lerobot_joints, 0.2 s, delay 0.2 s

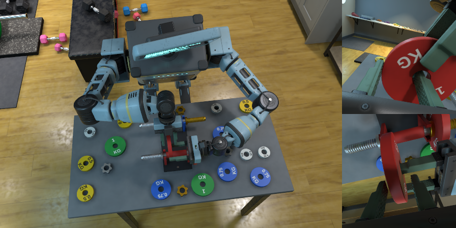R joints 137 20 -84 107 -94 96 -93, 495 -38 1042, 39 -1 -92, 0 100 -1, 40. L joints 104 36 -82 97 -15 30 -89, 527 -34 1002, 0 -100 -2, -100 0 -1, 51. Torso joints 360. Base. Camera 983 -60 2151, -49 3 -87, 12 99 -2
{"right_j1.pos": 137.4, "right_j2.pos": 20.4, "right_j3.pos": -83.6, "right_j4.pos": 107.3, "right_j5.pos": -93.9, "right_j6.pos": 96.2, "right_j7.pos": -93.5, "right_grip.pos": 36, "left_j1.pos": 103.9, "left_j2.pos": 36.4, "left_j3.pos": -81.8, "left_j4.pos": 97.4, "left_j5.pos": -15.2, "left_j6.pos": 29.8, "left_j7.pos": -89.2, "left_grip.pos": 46, "t1.pos": 359.8, "forward.pos": 0.0, "left.pos": 0.0, "turn_left.pos": 0.0}

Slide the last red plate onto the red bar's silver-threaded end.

{"right_j1.pos": 137.3, "right_j2.pos": 20.5, "right_j3.pos": -83.6, "right_j4.pos": 107.6, "right_j5.pos": -94.0, "right_j6.pos": 96.1, "right_j7.pos": -93.3, "right_grip.pos": 0, "left_j1.pos": 103.1, "left_j2.pos": 36.4, "left_j3.pos": -81.0, "left_j4.pos": 97.5, "left_j5.pos": -14.4, "left_j6.pos": 29.8, "left_j7.pos": -89.2, "left_grip.pos": 37, "t1.pos": 360.0, "forward.pos": 0.1, "left.pos": 0.0, "turn_left.pos": 0.0}
